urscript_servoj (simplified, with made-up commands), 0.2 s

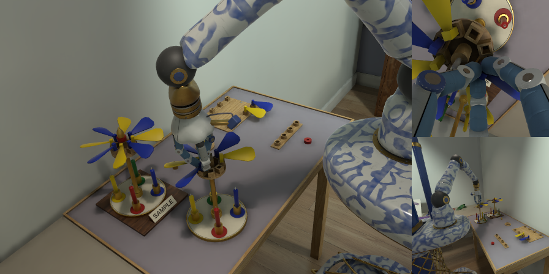R joints -52 33 1 93 -6 59 -40, 368 366 212, 2 -12 -99, -10 99 -12, 5, tips 0 -7 147, 11 3 149, -12 4 147. Torso joints 561. Base. Camera -151 776 761, 62 -52 -59, -69 -71 -10
servoj([-0.9074, 0.5809, 0.0102, 1.6182, -0.1064, 1.0282, -0.6971])
rq_move(246)
set_thumb([0.000, -0.007, 0.147])
set_index([0.011, 0.003, 0.149])
set_middle([-0.012, 0.004, 0.147])
set_torso([0.561])
set_base([0.000, 0.000, 0.0000])

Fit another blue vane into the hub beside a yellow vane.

servoj([-0.9029, 0.5700, 0.0126, 1.6230, -0.1033, 1.0305, -0.7020])
rq_move(221)
set_thumb([0.000, -0.018, 0.147])
set_index([0.016, 0.008, 0.148])
set_middle([-0.017, 0.009, 0.147])
set_base([0.000, 0.000, -0.0004])
